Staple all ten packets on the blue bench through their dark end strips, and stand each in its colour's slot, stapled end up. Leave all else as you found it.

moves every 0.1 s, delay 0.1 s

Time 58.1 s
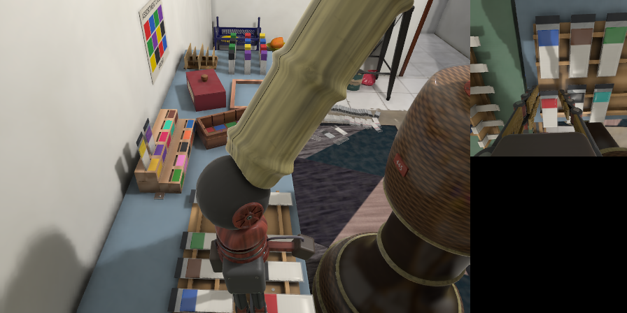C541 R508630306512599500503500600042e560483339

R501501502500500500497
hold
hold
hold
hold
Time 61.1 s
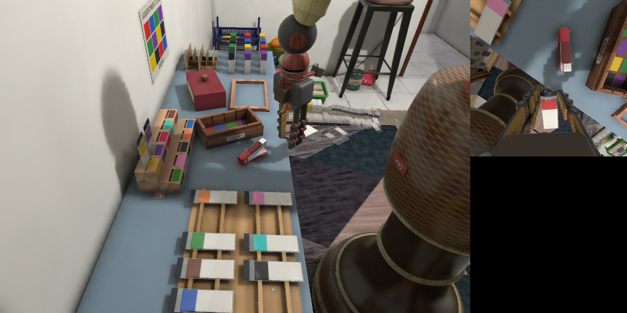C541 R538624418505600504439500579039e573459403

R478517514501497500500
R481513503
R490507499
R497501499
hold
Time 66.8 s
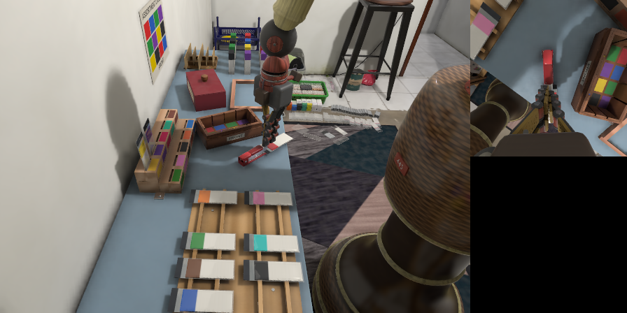C541 R524628418499600500436499576000e567466406

hold
R502503499
R499493499
R496483497
R495479496500500499538
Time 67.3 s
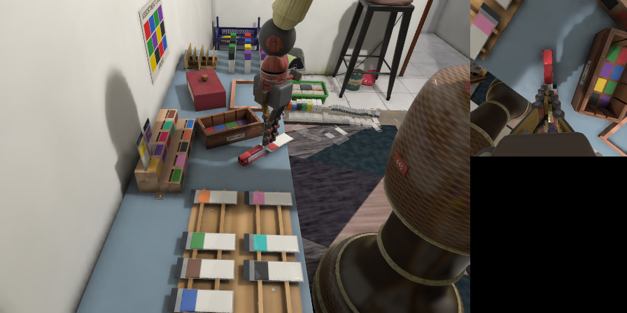C541 R523627418500600500436500577000e568465406

R498479497503500496500
R502486500507500492540
R501494501506500494540
R500499501502500497540
R501500500500500499539
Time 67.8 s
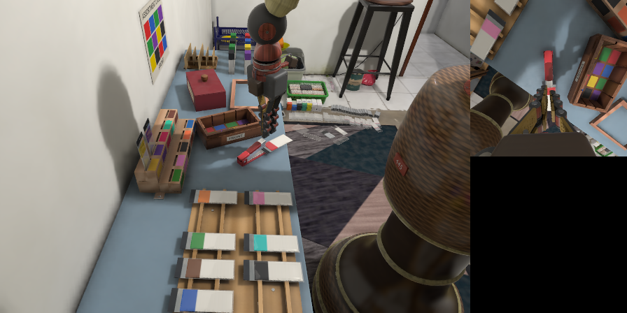C541 R522618417508600506436500577008e569460401

R501500501
hold
R501501500
hold
hold
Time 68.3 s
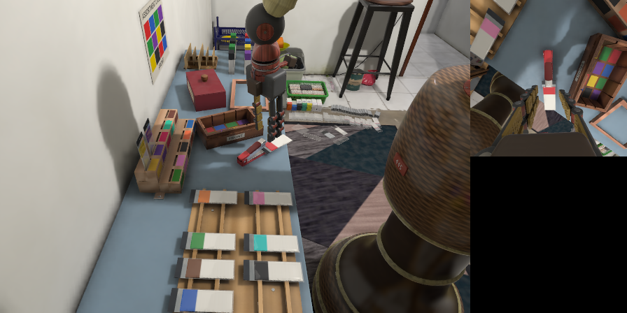C541 R522618417509599506436501577047e569461401

hold
R501506500501500500500
R501512500502500499500
R500520500503500496500
R499525500504500495500
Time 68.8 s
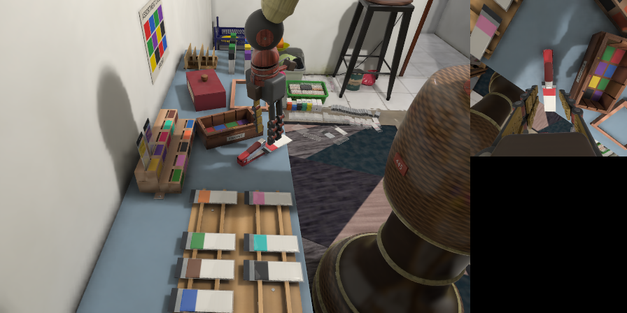C541 R522622417510599508436500577047e567462401

R500525499503500497500
R501520499502500499500
R502514500
R502511500
R501506501
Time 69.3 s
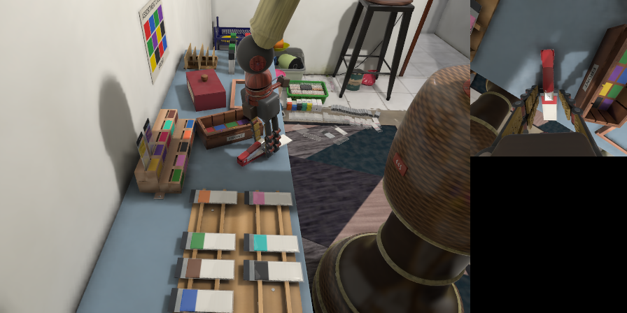C541 R522632417515598512436500577047e560472400

hold
hold
R500501500500500500492
hold
hold
R501500500
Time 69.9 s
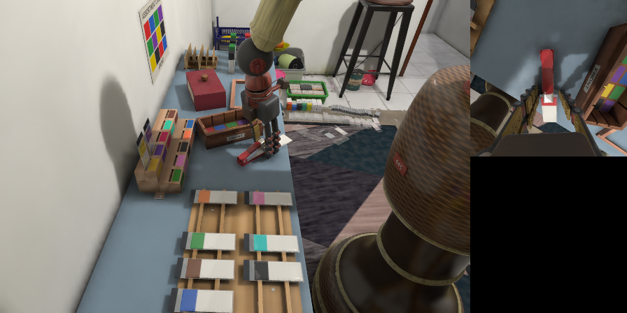C541 R522633417515598512436500577047e559473400

hold
hold
hold
R501501500500500500497
hold
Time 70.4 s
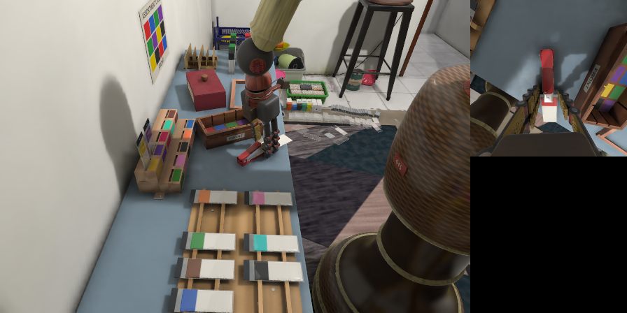C541 R522633417515598512436500577040e559473400

hold
R506497504
R511494509
R517488514498501504500
R520483515495503507500
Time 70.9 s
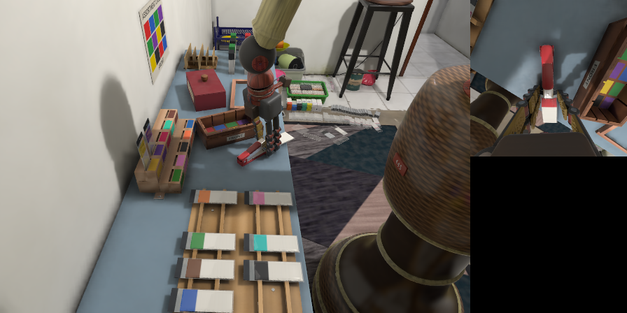C541 R524632419515598512436500577039e561472401

R515475511493504511500
R508469505493506514500
R502465501497507515500
R499464498501508515500
R490468496503509515500
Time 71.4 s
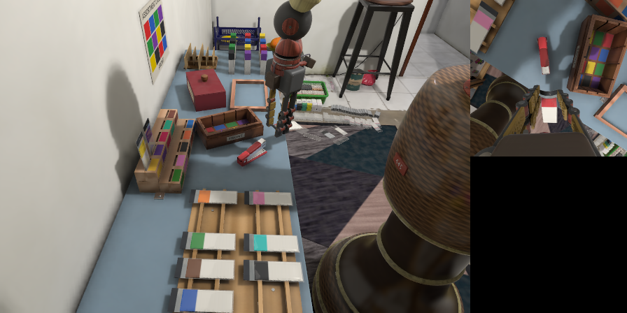C541 R529618423494600503443494582039e577455407

R481474495502509515500
R472482494501509515500
R467488493500509516500
R464490493500508517500
R464491493499508517500
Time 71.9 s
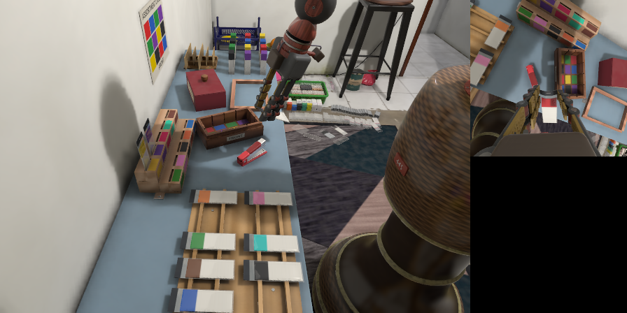C541 R518605421467594510462477590039e586448401

R465491493498508517500
R466491493497508517500
R465491493497507517500
R466492494496506517500
R467492494494505517500
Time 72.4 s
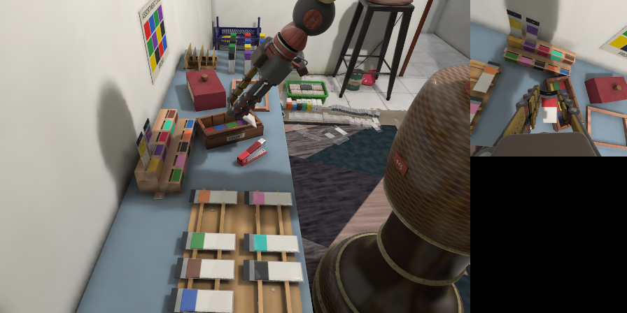C541 R499600418442580514484472595039e584451398

R468493495492503517500
R468493495491501517500
R468493496491500517500
R467493495491500517500
R465493495491500517500
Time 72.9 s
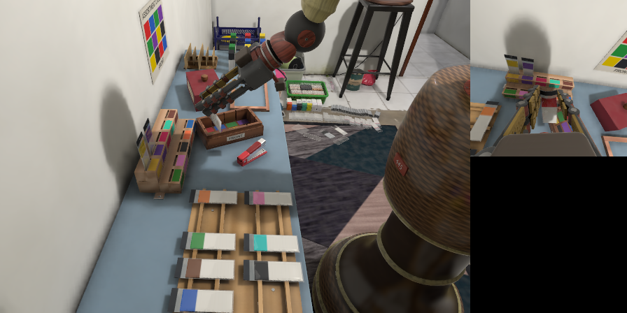C541 R481595415421561508496482598039e578459400

R464493494491501516500
R463493494492501516500
R461494494493501516500
R462498495494502514500
R470503497496502509500
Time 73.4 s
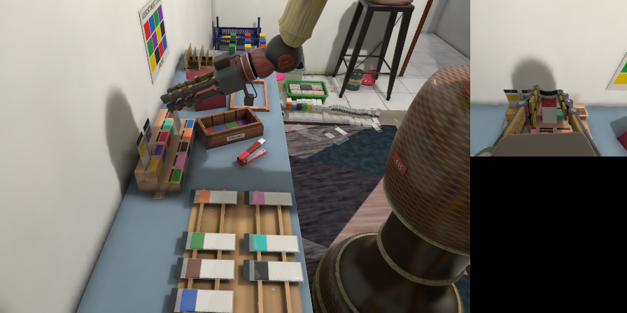C541 R461591412407536502501497600039e568471401

R481507499499501505500
R492505500
R498502500
hold
hold
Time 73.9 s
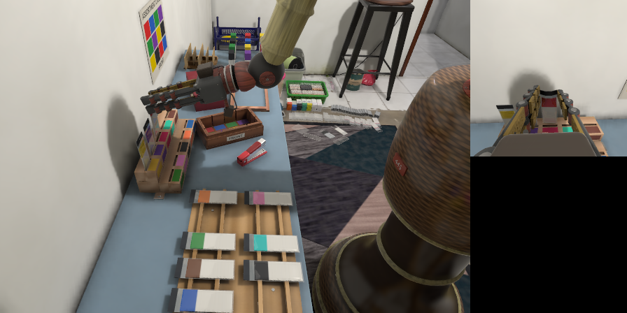C541 R452592411404527503503500600039e562479401

hold
R501501500
R502503500
R503506500
R502507500
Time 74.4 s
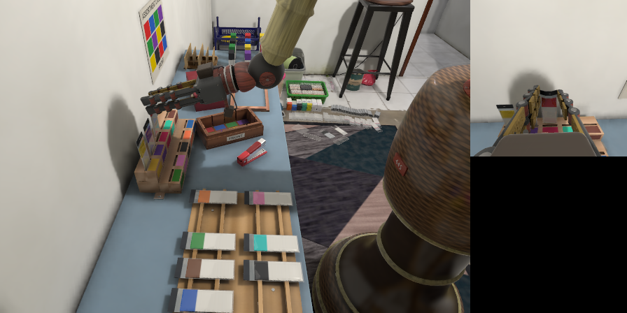C541 R452593411404528503503500600039e562480401

R501506500
R501504500
R501504500
R501505500
R501509500
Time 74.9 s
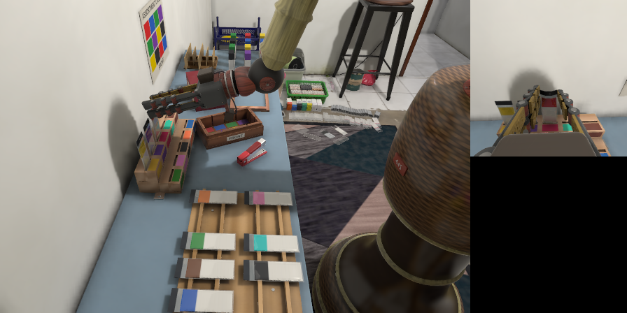C541 R452596411404528503503500600039e561482401

R501512500
R501513500
R501511500
R502509500
R502507500
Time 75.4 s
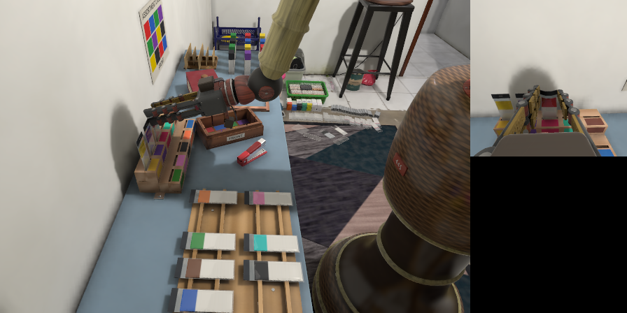C541 R452601411404528503503500600039e559486401

hold
hold
hold
R501500500500500500505
hold
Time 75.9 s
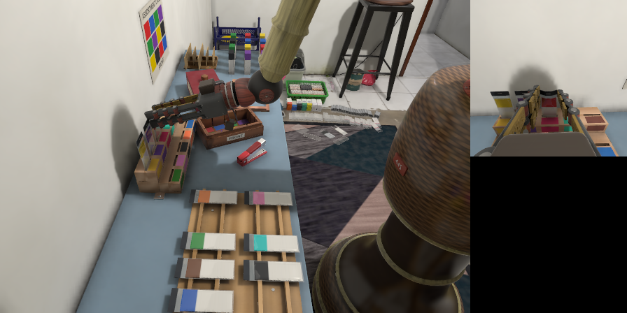C541 R452603411404528503503500600039e558488401

hold
hold
hold
hold
hold
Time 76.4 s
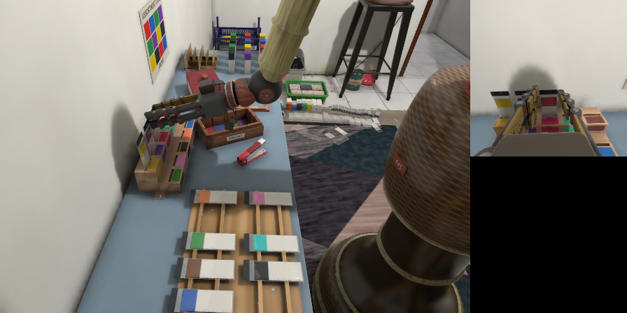C541 R452603411404528503503500600044e558488401

hold
hold
R509497500
R518494498500500499500
R527495489500500494500
R531498478500501489504
